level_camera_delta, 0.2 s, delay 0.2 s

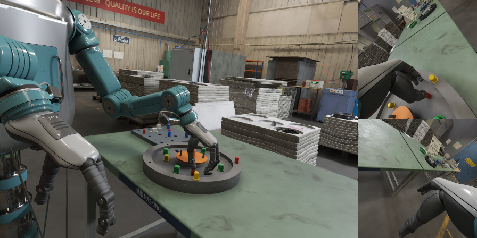R -133 205 289, 0 100 0, 94 0 -34, 96, tips 15 -12 123, 21 106 124, 4 106 125. L 91 281 638, -1 100 0, -96 -1 29, 24, tips 14 -26 124, 24 -65 126, 7 -65 125. Base. Camera 342, 2 21 98, 100 -9 0

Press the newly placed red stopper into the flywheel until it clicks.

R503500500500500500500 L499491502501500499494t502494500i500500500m500500500 B500500500
